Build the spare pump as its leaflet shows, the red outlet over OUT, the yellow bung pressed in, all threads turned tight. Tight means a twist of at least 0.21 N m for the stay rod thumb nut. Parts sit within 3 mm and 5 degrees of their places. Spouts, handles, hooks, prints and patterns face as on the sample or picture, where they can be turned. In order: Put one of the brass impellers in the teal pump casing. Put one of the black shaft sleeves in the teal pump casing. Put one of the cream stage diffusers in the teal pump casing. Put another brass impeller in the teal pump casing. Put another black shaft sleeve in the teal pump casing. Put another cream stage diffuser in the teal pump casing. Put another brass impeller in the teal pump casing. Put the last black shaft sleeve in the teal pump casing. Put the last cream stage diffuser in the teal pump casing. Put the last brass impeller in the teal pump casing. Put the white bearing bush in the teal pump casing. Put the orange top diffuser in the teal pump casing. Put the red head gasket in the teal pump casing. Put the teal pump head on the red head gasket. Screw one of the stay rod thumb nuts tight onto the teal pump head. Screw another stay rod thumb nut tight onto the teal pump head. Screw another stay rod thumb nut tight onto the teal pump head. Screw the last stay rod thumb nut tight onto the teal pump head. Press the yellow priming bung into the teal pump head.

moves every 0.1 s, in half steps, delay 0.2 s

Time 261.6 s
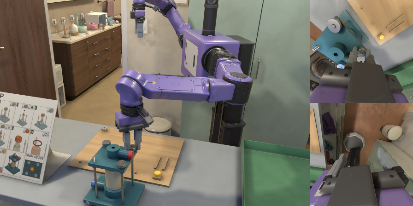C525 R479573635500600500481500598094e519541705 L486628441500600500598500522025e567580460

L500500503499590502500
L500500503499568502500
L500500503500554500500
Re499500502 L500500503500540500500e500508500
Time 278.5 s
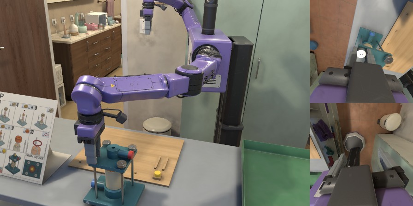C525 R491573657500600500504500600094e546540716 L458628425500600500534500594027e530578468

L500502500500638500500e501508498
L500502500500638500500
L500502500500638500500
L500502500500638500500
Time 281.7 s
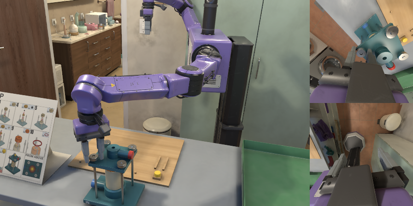C525 R491573657500600500504500600094e546540716 L458628426500600500579500561033e530577468

L502502501500362500500
L500500500500362500500
L500498500502360501500
L500498500502360501500
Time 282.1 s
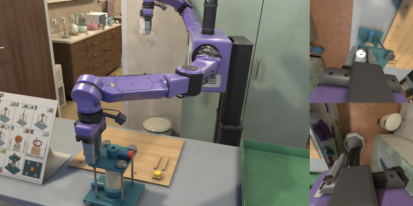C525 R491573656500600500504500600094e546540716 L458628426500600500506500600033e530577468

L502500501500360500500
L500500500500360500500
L500500500500360500500e500500500
L500500500500360500500
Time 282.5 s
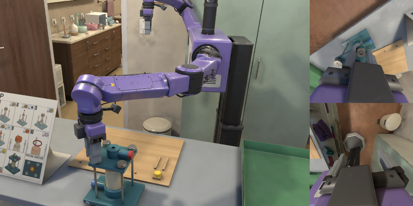C525 R491573657500600500504500600094e546540716 L458627425500600500428500569033e530576468

L500500500500360500500
L500500500500360500500
L499498502500368500500
L502498501500408500500
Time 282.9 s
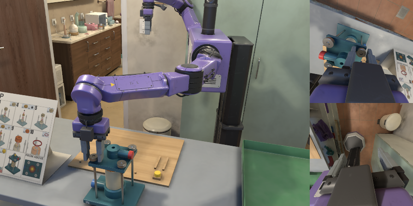C525 R491573657500600500504500600094e546540716 L458628425500600500400500491033e530576468

hold
hold
L500500500
hold
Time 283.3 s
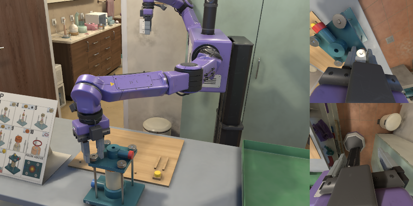C525 R491573657500600500504500600094e546540716 L458627426500600500418500443033e530575468

L499500502500500500467
hold
hold
hold
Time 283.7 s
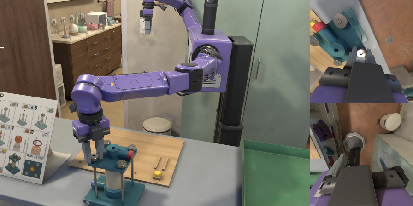C525 R491573656500600500504500600094e546540716 L458627425500600500418500443025e530575468

L500500500500508500500
L500500500500548500500e501512498
L500500500500592500500
L500500500500626500500
L500500500500636500500
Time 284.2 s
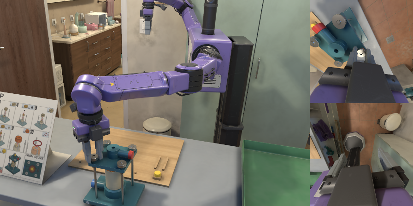C525 R491573657500600500504500600094e546540716 L458627425500600500410500457025e530577468

L500500500500640500500
L500500500500640500500
L500500500500640500500
L500500500500640500500
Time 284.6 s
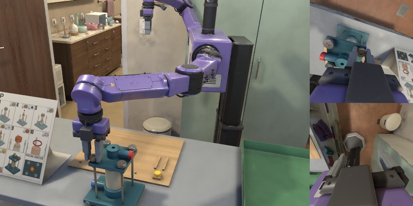C525 R491573657500600500504500600094e546540716 L458627425500600500407500537025e530577468

L500500500500640500500
L500500500500640500500
L499500502500640500500e498508499
L499500502500640500500
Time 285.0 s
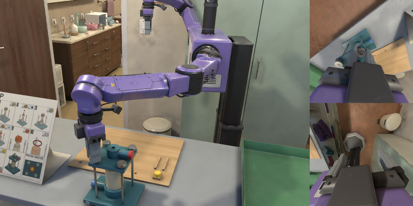C525 R491573657500600500504500600094e546540716 L458628425500600500467500595025e530577468

L500500500500640500500
L500500500500640500500
L500500500500638500500
L500500500500640500500
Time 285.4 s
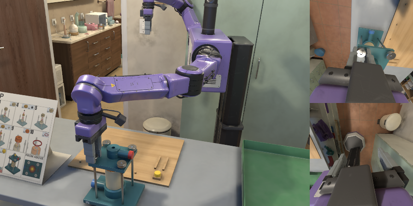C525 R491573656500600500504500600094e546540716 L458628425500600500550500586025e530578468

L500500500500640500500
L500500500500640500500e501510498
L500500500500640500500
L500500500500640500500
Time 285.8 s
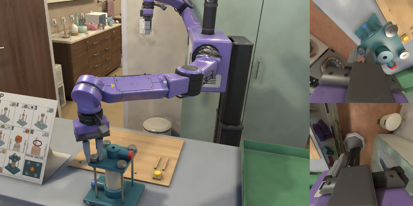C525 R491573657500600500504500600094e546540716 L458628426500600500598500519025e530578468

L500500500499640502500
L500500500499640502500
L500500500500640500500
L500500500500632500500
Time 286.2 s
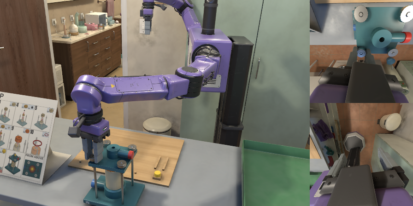C525 R491573657500600500504500600094e546540716 L458628426500600500578500438025e530579468

L500500500500592500500
L500500500500546500500
hold
hold
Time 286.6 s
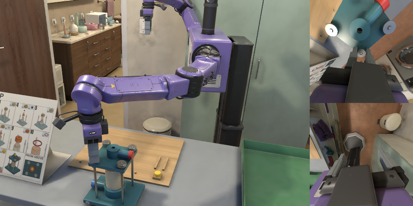C525 R491573657500600500504500600094e546540716 L458628426500600500520500402025e530579468

hold
L500500500500500500510
L500500500500500500508
hold
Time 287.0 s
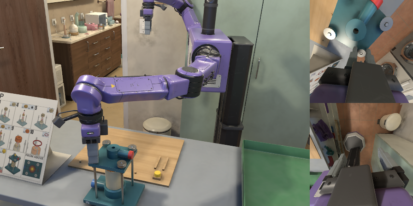C525 R491573657500600500504500600094e546540716 L458628426500600500517500401035e530579468

hold
L499500502500492500500
L499500502500454500500
L500500500500408500500
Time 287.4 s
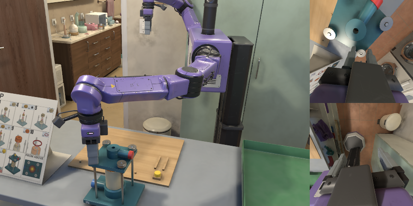C525 R491573657500600500504500600094e546540716 L458628425500600500518500402033e530579468

L500498500500376500500e503502500
L500498500500366500500
L502500501500364500500
L500500500500362500500
